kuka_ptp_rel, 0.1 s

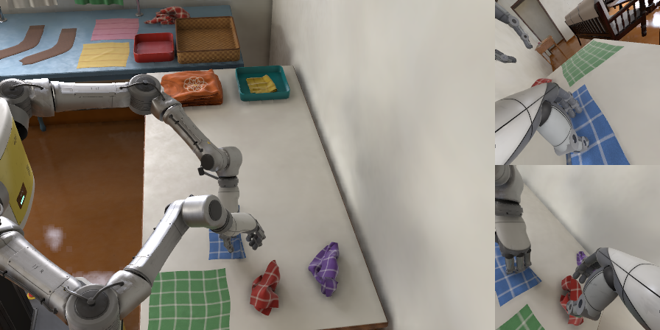R joints 66 60 -64 108 57 -62 48, 717 -205 176, 1 0 -100, 95 33 1, 43, tips 14 21 134, 25 80 135, 6 80 135, -11 81 132. L joints 78 30 -84 71 117 -48 -52, 692 -10 20, 0 1 -100, 7 100 1, 47, tips 13 -19 134, 25 -82 135, 6 -82 135, -11 -83 131. Torso joints 676. Base. Camera 588 -1083 1288, 12 73 -68, 99 -14 2

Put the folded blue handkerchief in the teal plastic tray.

R: GRIP(43.3)
L: PTP_REL {A1 -0.14, A2 -0.13, A3 0.09, A4 -0.32, A5 0.00, A6 -0.10, A7 -0.24}
